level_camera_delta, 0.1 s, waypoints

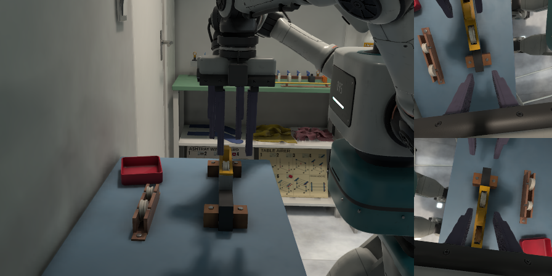R 43 261 879, -1 92 -39, -100 0 3, 45. L 54 245 737, 0 100 0, 100 0 -3, 40. Camera 1188, 0 29 96, 100 -1 0

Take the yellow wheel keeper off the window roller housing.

R499502500500500500500 L499499500500501500500
